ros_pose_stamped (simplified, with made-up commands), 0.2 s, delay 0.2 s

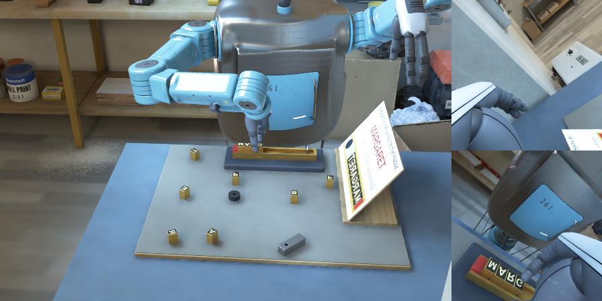R 443 -115 81, -1 2 -100, -93 37 2, 17, tips 15 24 124, 15 69 125, 6 43 74. L 627 149 347, 0 0 -100, -100 0 0, 96, tips 15 12 123, 21 -106 124, 4 -106 125. Camera 1634 -278 816, -84 6 -53, 9 100 -3
right_pose: {position: {x: 0.4426, y: -0.1148, z: 0.0812}, orientation: {x: -0.559, y: 0.829, z: 0.011, w: 0.000}}
right_gripper: {position: 0.0168}
right_thumb: {thumb_x: 0.0150, thumb_y: 0.0244, thumb_z: 0.1243}
right_index: {index_x: 0.0154, index_y: 0.0693, index_z: 0.1251}
right_middle: {middle_x: 0.0065, middle_y: 0.0431, middle_z: 0.0736}
left_pose: {position: {x: 0.6273, y: 0.1494, z: 0.3470}, orientation: {x: 0.707, y: -0.707, z: 0.000, w: 0.000}}
left_gripper: {position: 0.0960}
left_thumb: {thumb_x: 0.0152, thumb_y: 0.0120, thumb_z: 0.1231}
left_index: {index_x: 0.0212, index_y: -0.1057, index_z: 0.1242}
left_middle: {middle_x: 0.0041, middle_y: -0.1062, middle_z: 0.1253}

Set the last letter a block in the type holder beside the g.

right_pose: {position: {x: 0.5054, y: -0.1458, z: 0.0847}, orientation: {x: -0.192, y: 0.981, z: 0.008, w: 0.021}}
right_gripper: {position: 0.0169}
right_thumb: {thumb_x: 0.0151, thumb_y: 0.0242, thumb_z: 0.1243}
right_middle: {middle_x: 0.0064, middle_y: 0.0433, middle_z: 0.0741}
left_pose: {position: {x: 0.6271, y: 0.1493, z: 0.3474}, orientation: {x: 0.707, y: -0.707, z: 0.000, w: 0.000}}
